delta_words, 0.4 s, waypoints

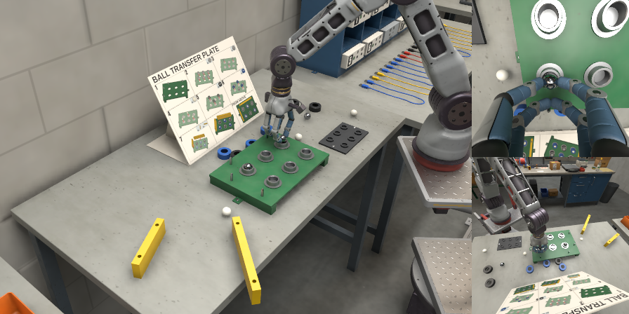R 142 822 1273, 1 100 0, -63 0 -78, 19, tips 18 -17 146, 18 19 146, -18 7 143, -18 -6 142. Base. Camera 892, 1 58 81, 100 -1 0

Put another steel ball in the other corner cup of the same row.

R tipaway 0 close 1t500499500i500501500m500501500r500499500 B500500500
